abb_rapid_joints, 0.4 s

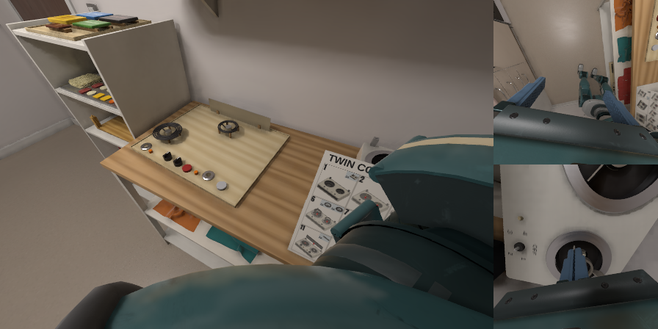R joints 89 118 -109 52 -77 75 -125, 15 -788 122, 1 0 -100, 84 -54 0, 1. L joints -4 133 35 104 139 -101 34, 328 295 493, 0 0 -100, 0 -100 0, 110. Torso joints 495. Base. Head -34 46. Camera 96 -46 564, 58 -39 -72, -56 -83 0
T_ROB_R: MoveAbsJ [89.2,117.8,-109.2,51.7,-76.7,74.8,-125.0], vmax, fine, tool0;
T_ROB_R: g_MoveTo 1.3;
T_ROB_L: MoveAbsJ [-3.7,132.7,35.1,103.7,139.4,-101.4,34.4], vmax, fine, tool0;
T_ROB_L: g_MoveTo 110.0;
Set_torso [494.9];
Set_base [0.0,0.0,0.0];
Set_head [-34.3,45.7];

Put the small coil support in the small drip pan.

T_ROB_R: MoveAbsJ [89.9,117.5,-110.7,51.4,-76.6,73.8,-125.0], vmax, fine, tool0;
T_ROB_R: g_MoveTo 0.5;
